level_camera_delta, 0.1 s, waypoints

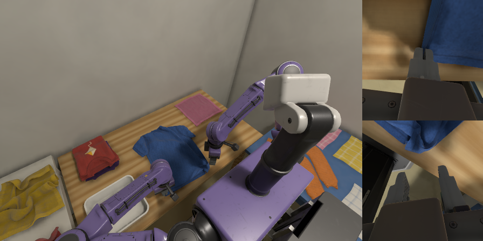R 164 756 450, 5 100 -1, 13 0 99, 44. L -71 835 312, 0 100 0, 89 0 46, 2. Base. Camera 865, 1 73 68, 100 -1 0

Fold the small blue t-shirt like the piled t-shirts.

R498506497500483501500 L500500500501500500503 B500500500
